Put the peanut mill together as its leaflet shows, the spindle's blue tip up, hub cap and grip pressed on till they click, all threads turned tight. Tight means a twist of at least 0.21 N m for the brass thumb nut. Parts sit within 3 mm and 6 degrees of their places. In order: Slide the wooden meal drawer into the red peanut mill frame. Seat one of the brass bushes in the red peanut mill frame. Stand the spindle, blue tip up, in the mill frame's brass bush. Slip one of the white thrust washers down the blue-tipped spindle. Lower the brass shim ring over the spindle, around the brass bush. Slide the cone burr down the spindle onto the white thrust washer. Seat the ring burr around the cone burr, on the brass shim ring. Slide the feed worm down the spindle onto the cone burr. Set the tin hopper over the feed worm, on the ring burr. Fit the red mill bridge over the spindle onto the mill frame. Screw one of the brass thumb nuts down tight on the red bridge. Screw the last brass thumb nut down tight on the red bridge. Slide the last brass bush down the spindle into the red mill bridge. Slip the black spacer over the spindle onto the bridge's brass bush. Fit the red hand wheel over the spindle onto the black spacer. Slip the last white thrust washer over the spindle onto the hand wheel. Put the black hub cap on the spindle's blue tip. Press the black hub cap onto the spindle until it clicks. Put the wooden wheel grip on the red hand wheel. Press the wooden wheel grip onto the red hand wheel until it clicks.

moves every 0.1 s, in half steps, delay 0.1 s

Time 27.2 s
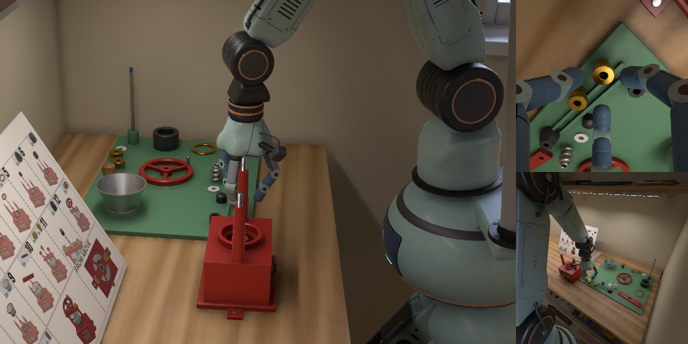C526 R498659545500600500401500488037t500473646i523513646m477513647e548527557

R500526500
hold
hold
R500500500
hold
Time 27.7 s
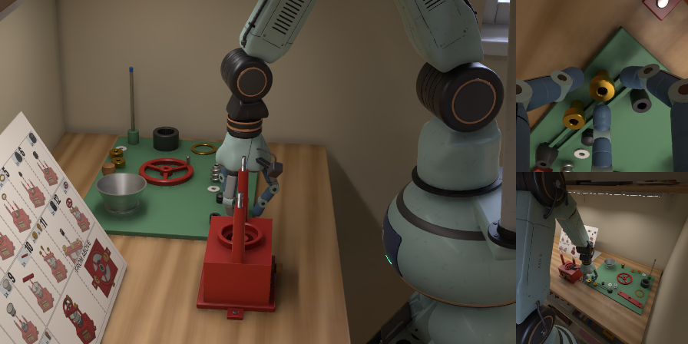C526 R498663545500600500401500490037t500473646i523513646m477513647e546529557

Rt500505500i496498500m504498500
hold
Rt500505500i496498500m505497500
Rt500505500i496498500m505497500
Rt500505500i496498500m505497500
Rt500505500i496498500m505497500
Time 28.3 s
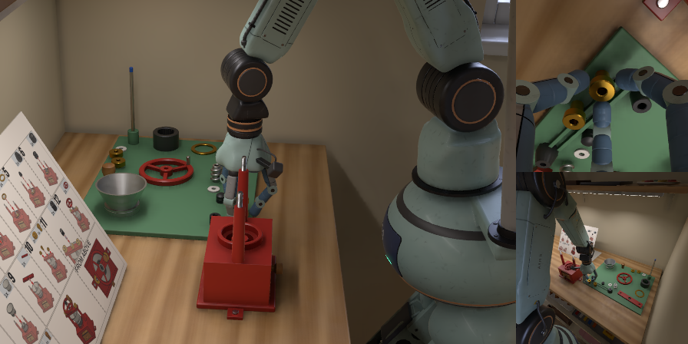C526 R498663545500600500401500490024t500480646i518510647m483510647e546529557

Rt500502500i496498500m505497500
Rt500502499i497499499m503498498
Rt500506497i492496496m508495495
Rt500511495i488493493m513493492
R497496500t500511495i487492493m514492492
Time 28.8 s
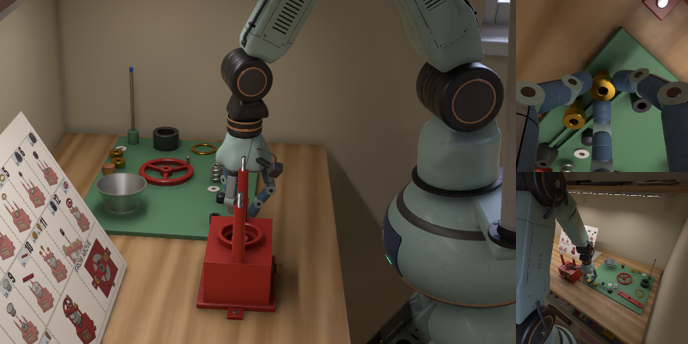C526 R498663545500600500401500490019t500482647i516509647m485508647e546529557

R486474500500502500500
R472450498500504500500i487493493
R458430490500504500500t500507497i491496496m509494496
R448418481500504500500t500508496i490495495m509494495
R445418467500504500500t500509496i489494495m511493495
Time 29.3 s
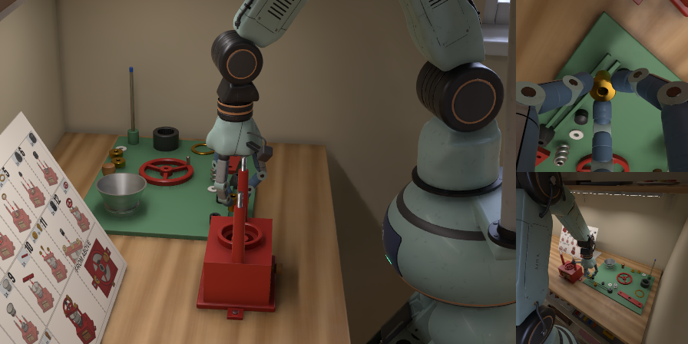C526 R492654544500600500400500492019t500483646i516509646m486508646e550527558

R450422453500504500500t500510495i488493493m513492493
R457432436500506500500i487493493
R466440423500506500500
R482458410500504500500
R499476404500504500500
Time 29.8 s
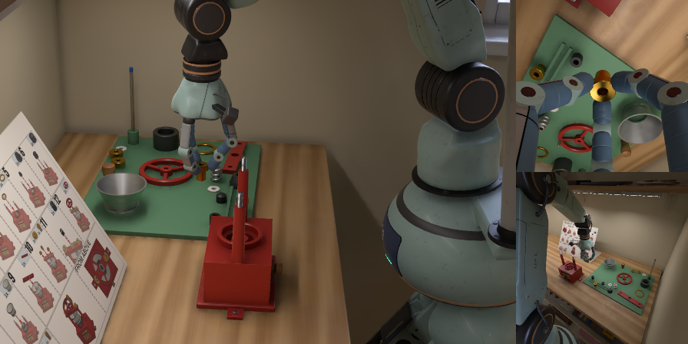C526 R479632527500600500400500497018t500483646i516509646m485508647e550527553

R524498407500504500500
R543516413497504500500
R560532432497504500500
R567540456500504500500
R559534475500504500500
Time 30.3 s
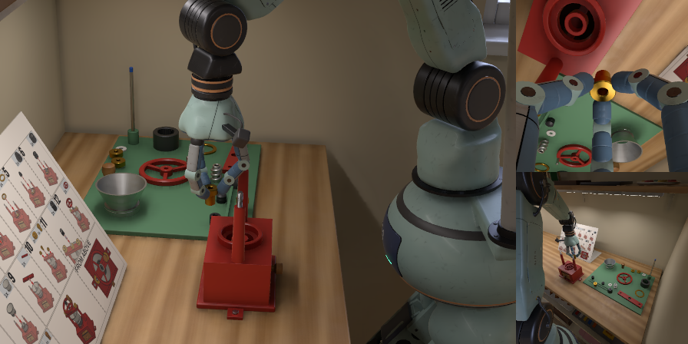C526 R490635505500600501400500501018t500483646i516509646m485508647e552527546

R540524491
R521514498t500508496i490494495m511493494
R506504499498500499500t500507497i492495496m509494495
hold
hold
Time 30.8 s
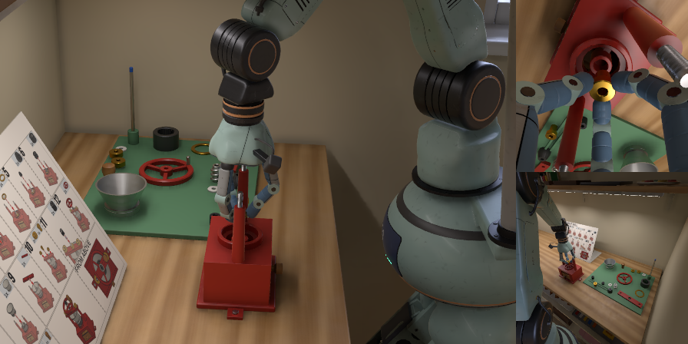C526 R497640502500600500400500503019t500483646i516509646m485508647e553527546

R502512501
R503524500501500498500
R503524500
R500520500
R502518501
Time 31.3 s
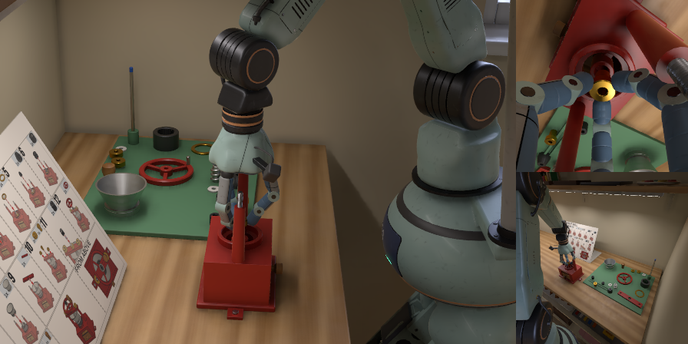C526 R497644502501600501400501503019t500483646i516509646m485508646e551528544

R502514501
R500508500
Rt500509496i490494495m511493495
Rt500510495i488494494m512493494
Rt500511495m512492493
Rt500508497i491495496m509494496
R498506499t500503499i497498499m503498499
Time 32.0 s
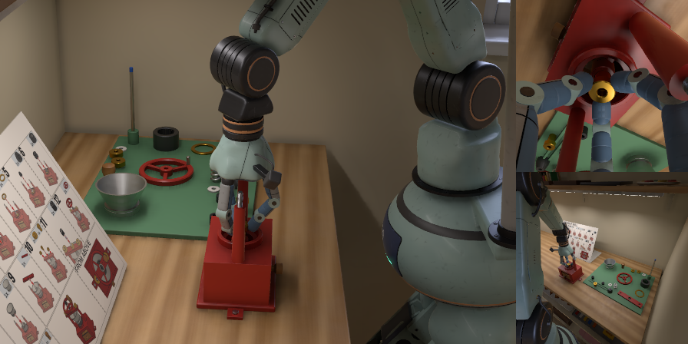C526 R498646503501600501400501503018t500483646i516508645m486508646e550529544

Rt500499500i501501500m499501500
Rt500497500i503502500m497502500
Rt500497500i503502500
hold
Ri501500500m499501500
